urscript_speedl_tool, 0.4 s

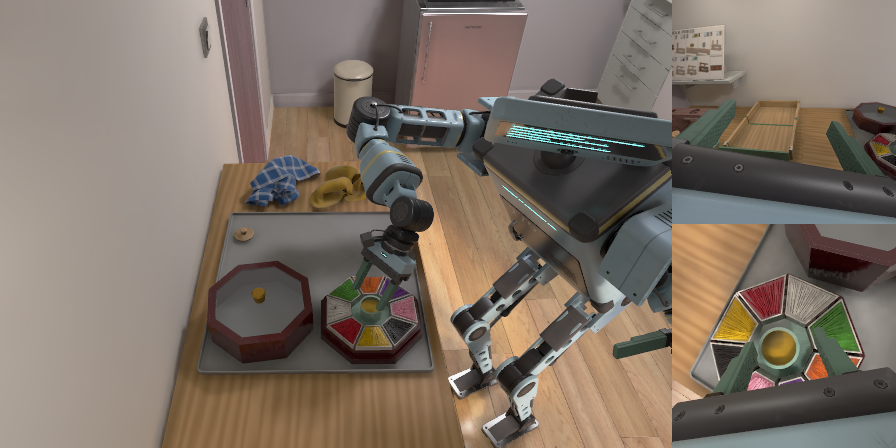R 78 877 733, -41 85 -34, -64 0 77, 68. L 412 582 346, -97 7 -21, -18 30 94, 110. Base. Camera 970, 0 67 74, 100 0 0

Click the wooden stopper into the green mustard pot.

speedl(in_tool([0.037, 0.217, 0.002, -0.14, 0.00, 0.22]), a=5) # right
rq_move(180) # right
speedl(in_tool([0.000, 0.000, 0.000, 0.00, 0.00, 0.00]), a=5) # left
rq_move(0) # left
set_base([0.000, 0.000, 0.000])
